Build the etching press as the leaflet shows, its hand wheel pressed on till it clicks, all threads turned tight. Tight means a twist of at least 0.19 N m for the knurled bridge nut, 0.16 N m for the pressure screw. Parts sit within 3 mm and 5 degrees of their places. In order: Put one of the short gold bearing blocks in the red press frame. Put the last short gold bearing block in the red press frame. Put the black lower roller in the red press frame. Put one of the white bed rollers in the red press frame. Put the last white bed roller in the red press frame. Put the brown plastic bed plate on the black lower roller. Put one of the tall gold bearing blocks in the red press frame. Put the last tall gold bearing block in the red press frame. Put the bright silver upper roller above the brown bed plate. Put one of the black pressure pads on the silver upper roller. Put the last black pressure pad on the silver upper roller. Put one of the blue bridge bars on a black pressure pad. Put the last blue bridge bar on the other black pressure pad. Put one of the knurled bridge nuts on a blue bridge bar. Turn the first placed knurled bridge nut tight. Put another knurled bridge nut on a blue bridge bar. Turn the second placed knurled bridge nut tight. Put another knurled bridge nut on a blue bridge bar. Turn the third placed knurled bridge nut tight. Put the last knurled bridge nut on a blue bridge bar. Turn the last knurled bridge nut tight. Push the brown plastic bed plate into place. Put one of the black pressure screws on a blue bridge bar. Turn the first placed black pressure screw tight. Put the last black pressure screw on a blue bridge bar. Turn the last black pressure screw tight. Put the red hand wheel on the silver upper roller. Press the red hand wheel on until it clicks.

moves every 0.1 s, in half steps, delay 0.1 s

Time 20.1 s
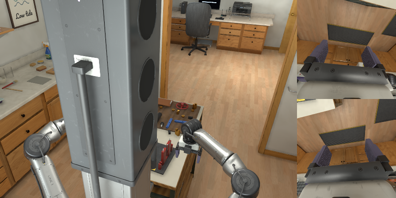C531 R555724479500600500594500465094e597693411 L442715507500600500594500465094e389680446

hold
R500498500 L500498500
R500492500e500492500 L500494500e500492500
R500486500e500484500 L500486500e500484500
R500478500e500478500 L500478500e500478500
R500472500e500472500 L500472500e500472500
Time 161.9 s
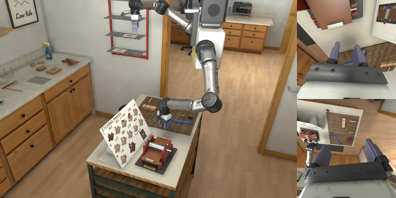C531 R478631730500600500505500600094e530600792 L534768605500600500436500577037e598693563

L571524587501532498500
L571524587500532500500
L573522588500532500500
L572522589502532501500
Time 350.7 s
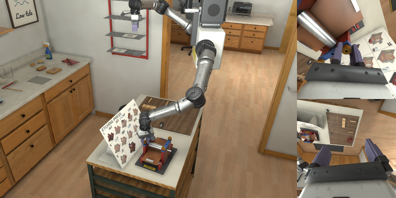C531 R479631730500600500505500600094e530600792 L501767558500600500403500476024e574685563

L500502500500612500500
L500502500501612498500
L500502500501610498500
L500502500500610500500
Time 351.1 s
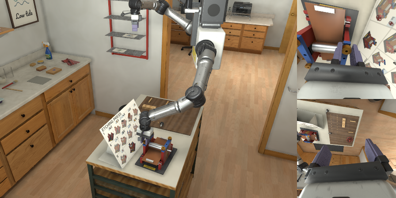C531 R479631730500600500505500600094e530600792 L501767558500600500416500554024e573683562

L500502500500610500500
L500502500500610500500
L500502500498610499500
L500502500498610499500
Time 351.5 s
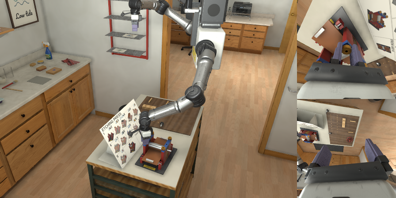C531 R479631730500600500505500600094e530600792 L501767558500600500479500598024e573683562

L500502500500610500500
L500502500500608500500e494492498
L500502500498608499500
L500502500498610499500
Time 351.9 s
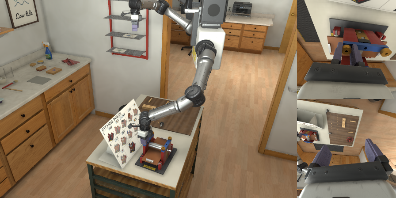C531 R479631730500600500505500600094e530600792 L501767558500600500556500583024e572682562

L500502500501610498500
L500502500501608498500
L499502502500610500500
L499502502500610500500
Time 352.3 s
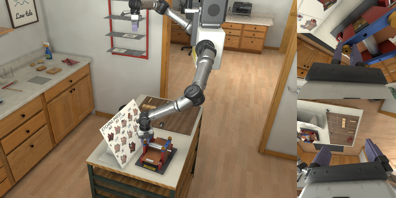C531 R478631730500600500505500600094e530600792 L501767558501600500598499518024e571681562

L499502502500610500500
L500502500500610500500
L500502500498608499500
L500504500498608499500
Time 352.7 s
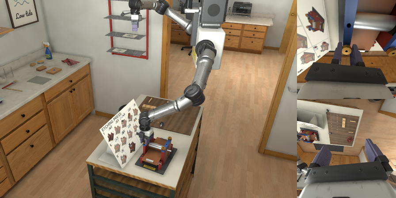C531 R478631730500600500505500600094e530600792 L501767558501600499581499441024e571681562

L500504500500602500510e492494499
L500504500500566500507
L500504500500524500500
hold
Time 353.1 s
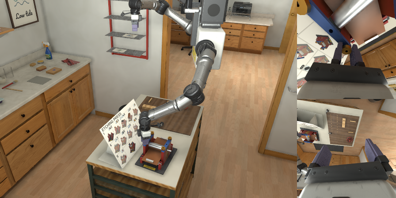C531 R479631730500600500505500600094e530600792 L500767558500600499527499404024e571679562

hold
L502500501
hold
hold
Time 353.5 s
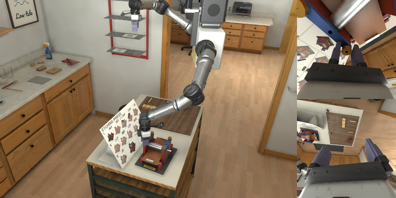C531 R478631731500600500505500600094e530600792 L501767558500600499525499403031e570680562

hold
L498500499500456500500
L500500500500414500500
L500500500500394500500
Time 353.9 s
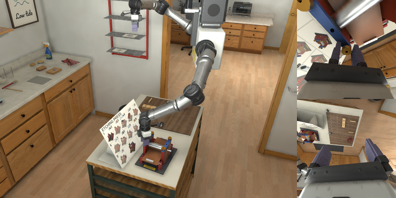C531 R478631730500600500505500600094e530600792 L500767558501600499545499411031e571680562

L500500500500394500500
L500500500500392500500
L500500500499392502500
L500500500499394502500
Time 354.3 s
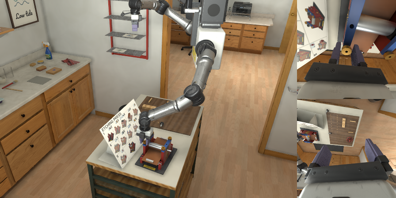C531 R478631730500600500505500600094e530600792 L501767558501600499595499469031e571681562

L499500502502394501500
L499500502502394501500e498498499
L500500500500394500500
L499498497500392500500
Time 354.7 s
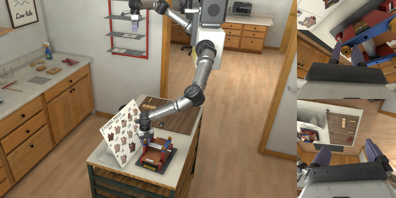C531 R479631731500600500505500600094e530600792 L501767558500600500590500544031e572681562

L500500500500392500500
L500500500500394500500
L499500502499394502500
L500500500499392502500
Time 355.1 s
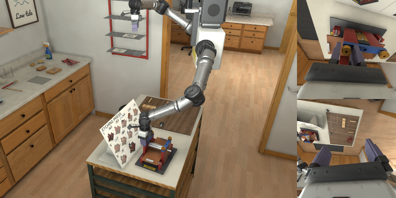C531 R478631730500600500505500600094e530600792 L500767558501600499532500595031e572682562

L500500500500392500500
L500500500502392501500
L500500500501394503500
L501500498500394500500e500498500
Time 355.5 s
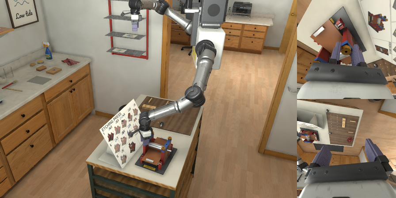C531 R478631730500600500505500600094e530600792 L500767558500600500455500589031e573683562

L500500500500394500500
L500498500500392500500
L502500501500392500500
L500500500499392502500
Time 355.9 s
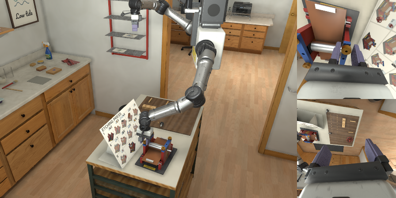C531 R479631730500600500505500600094e530600792 L501767558501600499405501532031e573684563

L500500500499394502500
L500500500502394501500
L500500500502392501500
L500500500500392500500e502502501
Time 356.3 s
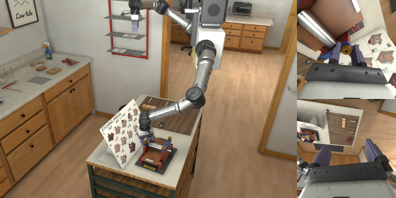C531 R478631730500600500505500600094e530600792 L501767558500600499411500455031e574685563

L500500500499402502500
L498498499499438502500
L500500500500476500500
hold
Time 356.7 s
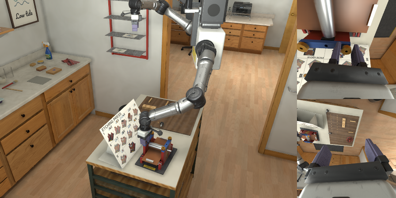C531 R479631730500600500505500600094e530600792 L501767558500600499449499414031e574686563

L500500500500500500469
hold
hold
hold
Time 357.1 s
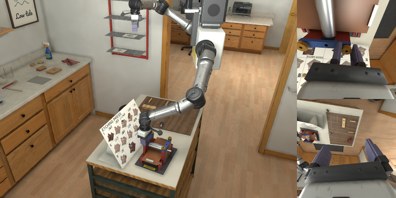C531 R478631730500600500505500600094e530600792 L500767558500600499450499414025e574686563

hold
hold
L500500500500508500500
L500500500500544500500
L500500500500582500500
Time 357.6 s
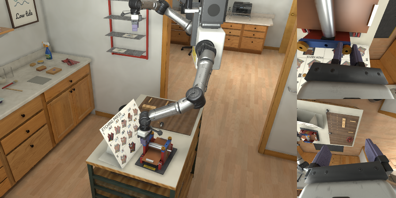C531 R478631730500600500505500600094e530600792 L500767558500600499448499415024e574686563

L500500500498602499500
L500500500498606499500
L500500500501608498500
L500500500501608498500
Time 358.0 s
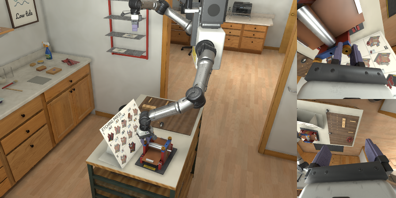C531 R479631730500600500505500600094e530600792 L501767558500600499406500466024e574685563

L500500500500608500500
L500500500500606500500e492490497
L500500500498606499500
L500500500498606499500
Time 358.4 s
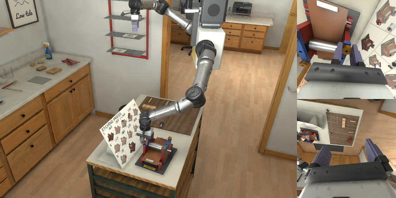C531 R479631730500600500505500600094e530600792 L501767558500600499410500543024e573684562

L500500500498608499500
L500500500499608497500
L500500500499606497500
L500500500498606499500
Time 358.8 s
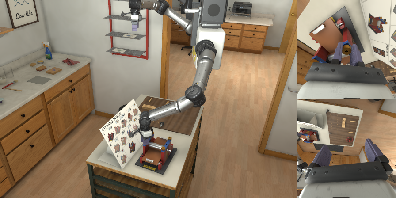C531 R479631730500600500505500600094e530600792 L501767558500600500467500594024e573683562

L500500500498608499500
L500500500498608499500
L500500500498608499500
L500500500498608499500
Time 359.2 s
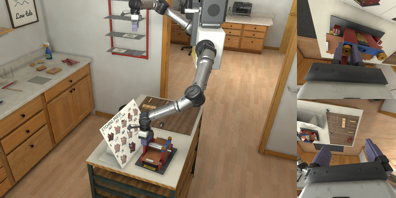C531 R479631730500600500505500600094e530600792 L501767558500600500543500590024e572682562

L499500502500606500500e494492498
L499500502500606500500
L499500502498608499500
L500500500498608499500
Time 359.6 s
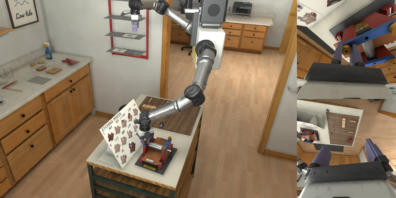C531 R479631730500600500505500600094e530600792 L501767558500600500594500534024e572681562

L500500500500608500500
L500500500501606498500
L499502502499606497500
L499502502498606499500
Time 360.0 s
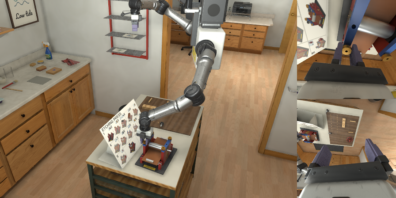C531 R479631730500600500505500600094e530600792 L501767558500600500590499457024e571681562

L500502500498608499500
L500502500498600499510
L500500500498564499507
hold
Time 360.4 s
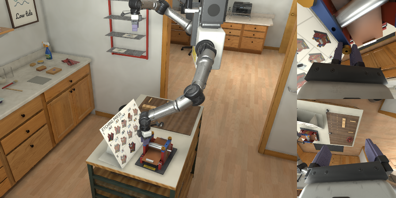C531 R478631730500600500505500600094e530600792 L501767558500600499535499406024e571680562

hold
hold
L500500500500500500500
hold
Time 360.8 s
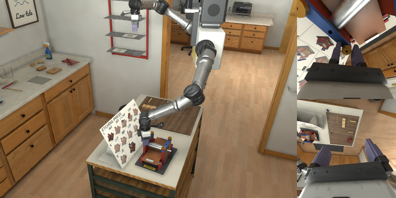C531 R479631730500600500505500600094e530600792 L501767558500600499525499403031e571680562

hold
L500500500500456500500e496496499
L500500500500412500500
L500500500500394500500
L502500501500394500500
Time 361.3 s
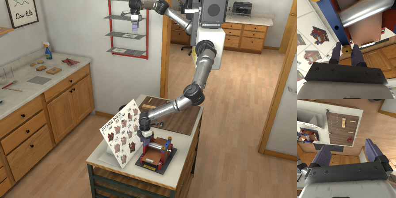C531 R478631730500600500505500600094e530600792 L500767558501600499561499421031e571680562

L500500500500392500500
L500500500500392500500
L500502500500394500500
L500502500499394502500
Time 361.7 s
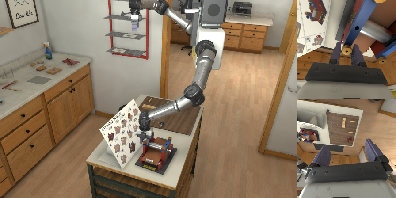C531 R478631730500600500505500600094e530600792 L501767558501600499599499488031e571681562

L500500500499394502500
L500500500502394501500e500498500
L500500500502392501500
L498498499500392500500
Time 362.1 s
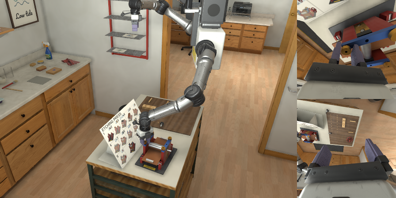C531 R479631730500600500505500600094e530600792 L501767558500600500579500561031e572682562

L502500501500394500500
L500500500500394500500
L500500500500394500500
L499500502499392502500
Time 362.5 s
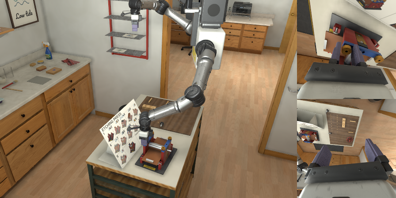C531 R479631730500600500505500600094e530600792 L501767558501600500513500599031e572682562

L502500501499392502500
L501500498500392500500e500500500
L498500499502394501500
L498500499499394502500
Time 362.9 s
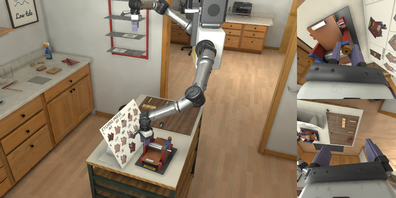C531 R478631731500600500505500600094e530600792 L501767558500600499439501579031e573683562

L502500501500394500500
L500500500502394501500
L501500498500392500500
L500500500499392502500
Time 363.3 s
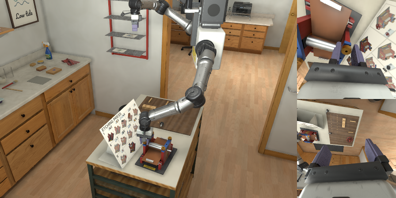C531 R478631730500600500505500600094e530600792 L501767558500600499401500513031e573684563

L499500502499394502500e502500501
L502500501500394500500
L500500500500394500500
L500502500500400500500
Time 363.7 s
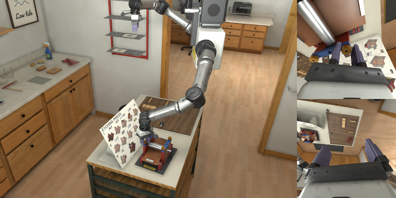C531 R478631730500600500505500600094e530600792 L501767558501600499421500439031e574685563

L500500500499436502500
L500498500499476502500
hold
L500500500500500500470
